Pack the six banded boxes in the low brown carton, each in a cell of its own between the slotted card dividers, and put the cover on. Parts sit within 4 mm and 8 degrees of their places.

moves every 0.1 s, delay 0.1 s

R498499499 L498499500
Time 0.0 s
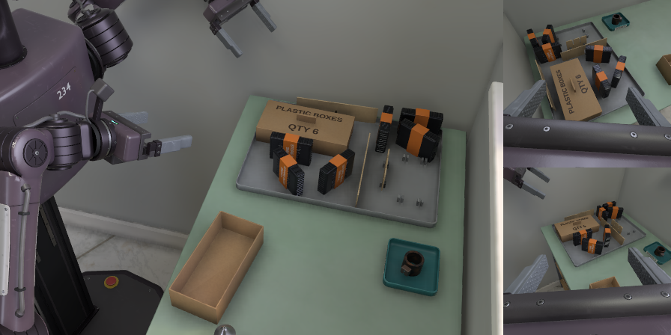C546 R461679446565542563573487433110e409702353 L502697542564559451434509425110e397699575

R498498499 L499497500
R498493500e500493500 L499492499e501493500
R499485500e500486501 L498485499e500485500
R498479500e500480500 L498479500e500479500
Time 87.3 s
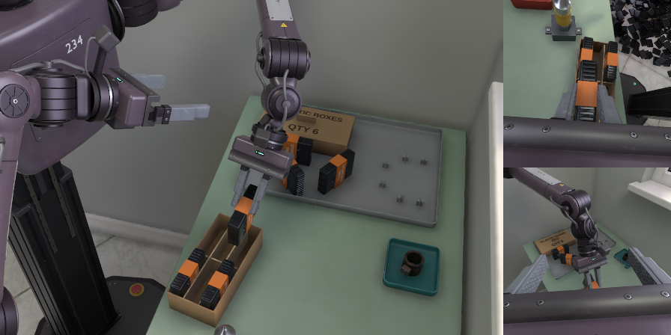C546 R473646429573542554564487424110e410669344 L494721431467579448410490541027e503643539

hold
hold
hold
L501507498
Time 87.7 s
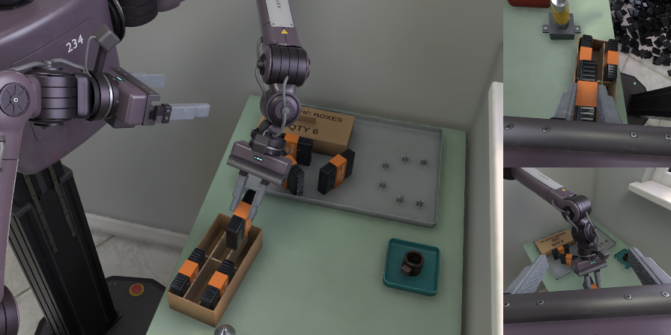C546 R472646429573542554564487424110e410669344 L494722432467579448409490541027e503643539

L502514497501501500500
L501516499
L499515500
L498511500
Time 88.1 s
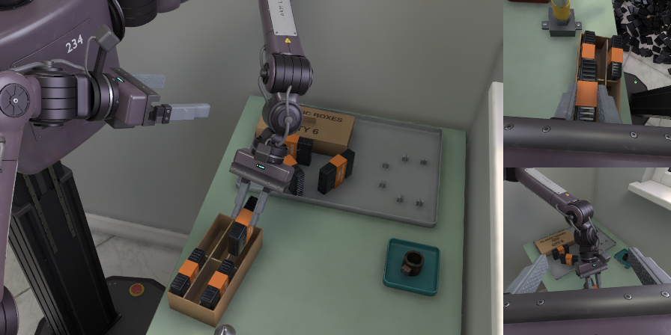C546 R473646429573542554564487424110e410669344 L495728431467579449410489542027e505645536

L499508500
L501505500
L502502499
L500502498500500499500
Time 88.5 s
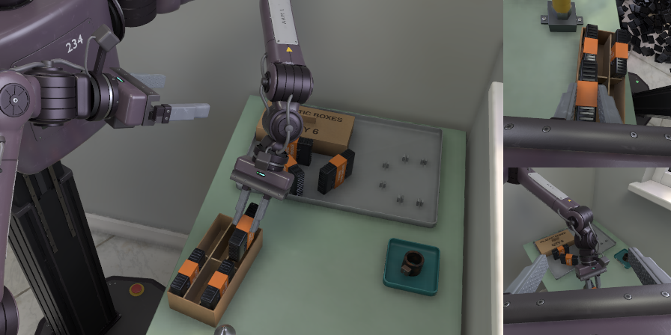C546 R472646429573542554564487424110e410669344 L495731431467579449410489542027e506646535

L498503498499500498500
L496503498499500497500
L495503499498500497500
L494502500497501497500
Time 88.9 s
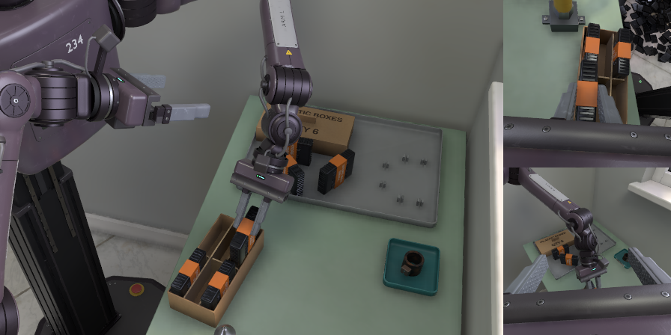C546 R473646429573542554564487424110e410669344 L495733430469579448410493542027e506646535

L495502501496501497500
L497504503494500498500
L498507505493500499500
L499511505494500501500
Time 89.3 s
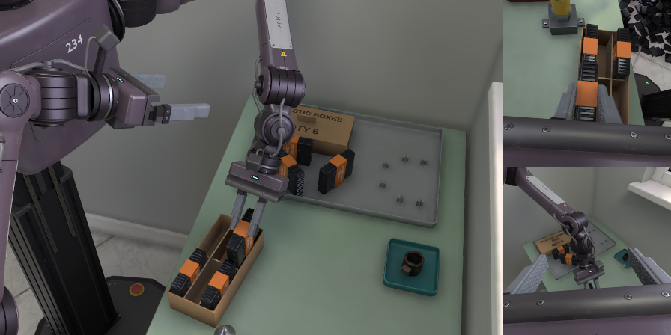C546 R473646429573542554564487424110e410669344 L493735431472576442410499543027e503647539

L500516504495500502500
L500519502496500502500
L500518501497500501500
L499514501
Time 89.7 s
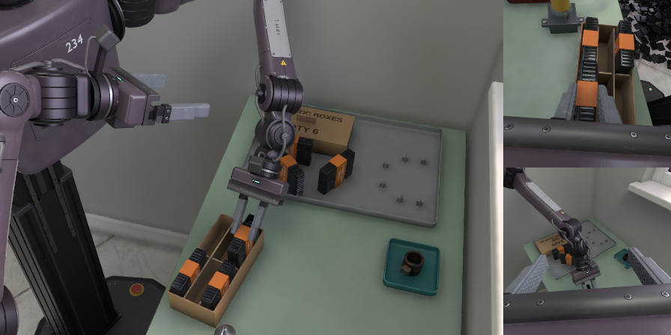C546 R473646429573542554564487424110e410669344 L494742432469571437410500543027e503651538

L498509500
L498503500
L499500500
Le503497496
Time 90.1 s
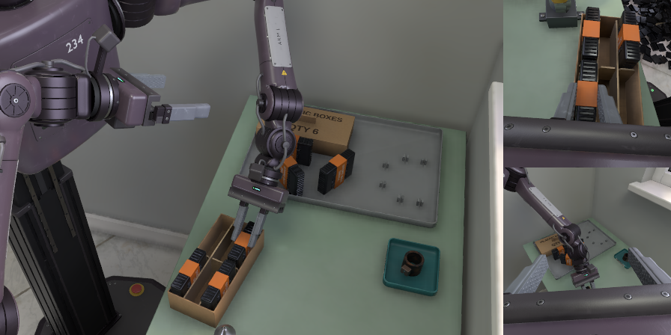C546 R473646429573542554564487424110e410669344 L494746433470571436410500543027e503652537

hold
hold
L498499500500500500510
L498499500500500500505
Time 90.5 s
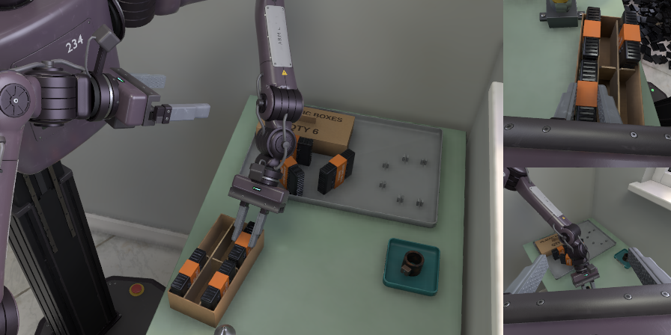C546 R473646429573542554564487424110e410669344 L494746432470571436410500543027e504651537

hold
hold
hold
hold
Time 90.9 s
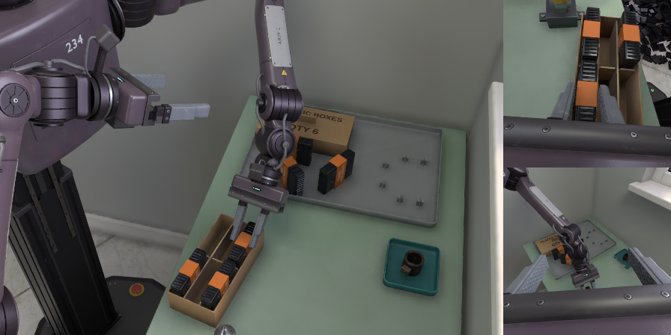C546 R473646429573542554564487424110e410669344 L494746432470571436410500543032e504651537

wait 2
L499485500
L500472503500499500508
L504472514500494500500
L508479526500488500500
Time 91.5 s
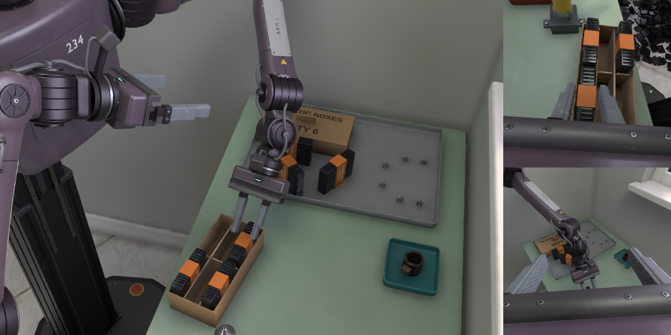C546 R473646429573542554564487424110e410669344 L495737435472571435408500539035e500647543

L512489533500484500500
L513496536500483500500
L514499536500483500500
L514500536500483500500
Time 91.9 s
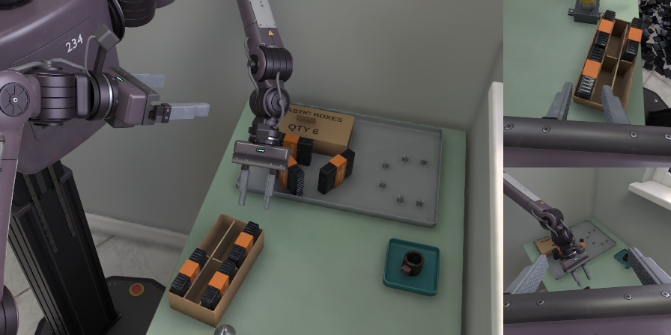C546 R472646429573542554564487424110e410669344 L501734451490571430401500515040e485643558

L513500536500483500500
L514500537500483499500
L514499537500483499500e467490517
L513500538500483500500e468492513
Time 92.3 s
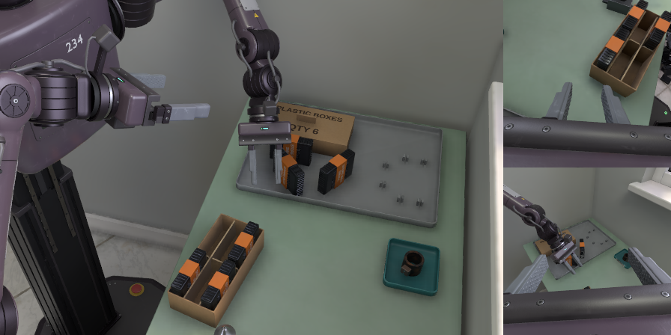C546 R473646429573542554564487424110e409669344 L508734468509571430401500488040e469638567

L514500538500483500500e471492510
L513500538500483500500e472492508
L514501537500483500500e475494506
L512503536500484500500
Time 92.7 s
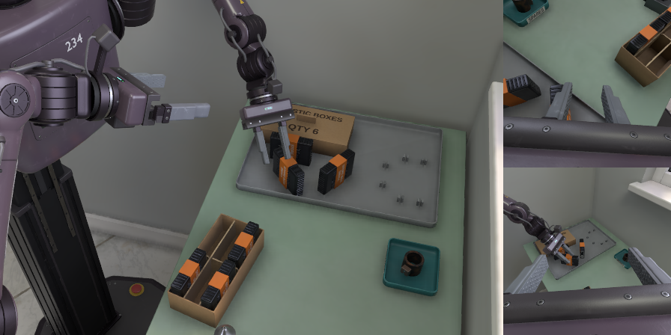C546 R473646429573542554564487424110e409669344 L514735485526571434407500463040e456634570

L510506528500487499500
L506510518500492500500
L503507509500496500500
hold
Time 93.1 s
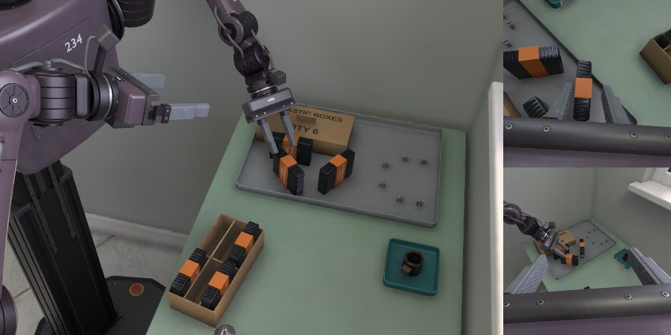C546 R473646429573542554564487424110e409669344 L518738494535570438413500450040e454633571

hold
hold
hold
hold
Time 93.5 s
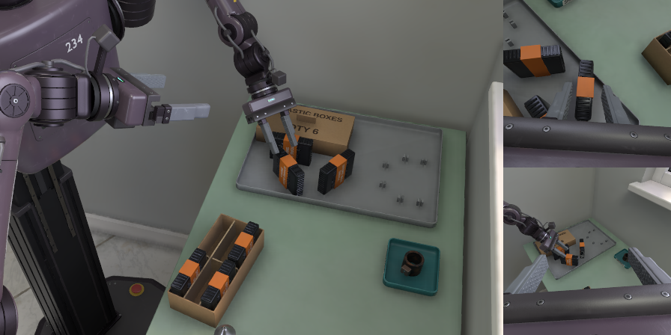C546 R472646429573542554564487424110e409669344 L518738494535571439413500450040e453633571

L502505495
L505512491
L506514491501499500500
L504514493501499500496e524503494
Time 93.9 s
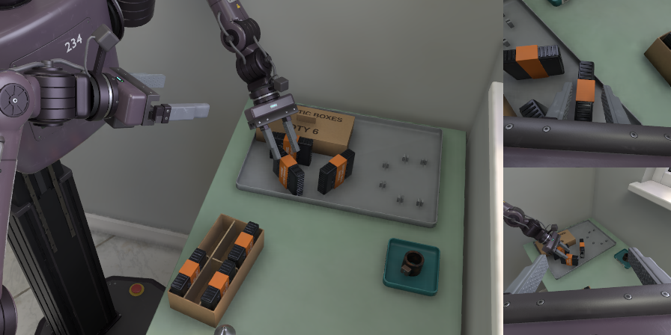C546 R473646429573542554564487424110e409669344 L520743491535571439414500450040e460636570

L501509495500500500500e520501494
L499505497e514500495
hold
hold
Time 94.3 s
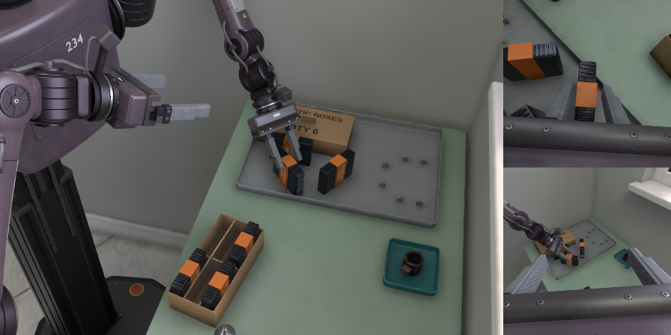C546 R473646429573542554564487424110e409669344 L520746490535571439414500450036e466636568

L499498500500500500496
hold
L499499499500500499496
hold
